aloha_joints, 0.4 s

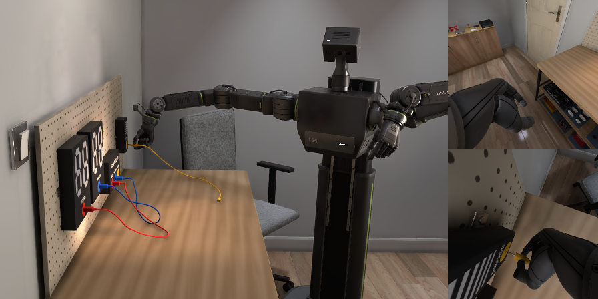R joints 83 102 -92 61 111 -59 119, 351 -754 142, 88 9 -46, -42 -28 -86, 2, tips 15 28 90, 16 46 91, 5 38 53, -8 35 47, -18 35 43. L joints -2 113 17 133 99 -54 91, 419 232 281, 1 -55 -84, -87 -41 26, 13, tips 12 -21 104, 13 -57 105, 6 -36 62, -8 -34 55, -18 -32 50. Torso joints 677. Base. Camera 1900 645 654, -82 -51 -24, -53 85 3
[-0.042, 1.976, 0.299, 2.319, 1.725, -0.941, 1.589, 0.16, 0.012, -0.021, 0.104, 0.013, -0.057, 0.105, 0.006, -0.036, 0.062, -0.008, -0.034, 0.055, -0.018, -0.032, 0.050, 1.440, 1.780, -1.605, 1.065, 1.938, -1.030, 2.077, 0.02, 0.015, 0.028, 0.090, 0.016, 0.046, 0.091, 0.005, 0.038, 0.053, -0.008, 0.035, 0.047, -0.018, 0.035, 0.043, 0.677, 0.000, 0.000, 0.000]

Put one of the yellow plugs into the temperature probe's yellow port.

[-0.041, 1.976, 0.299, 2.319, 1.725, -0.942, 1.589, 0.16, 0.012, -0.022, 0.105, 0.012, -0.057, 0.105, 0.006, -0.036, 0.062, -0.008, -0.035, 0.055, -0.018, -0.032, 0.049, 1.441, 1.767, -1.606, 1.046, 1.942, -1.032, 2.069, 0.00, 0.017, 0.040, 0.084, 0.019, 0.035, 0.084, 0.005, 0.038, 0.053, -0.008, 0.035, 0.047, -0.018, 0.035, 0.043, 0.677, 0.000, 0.000, 0.000]
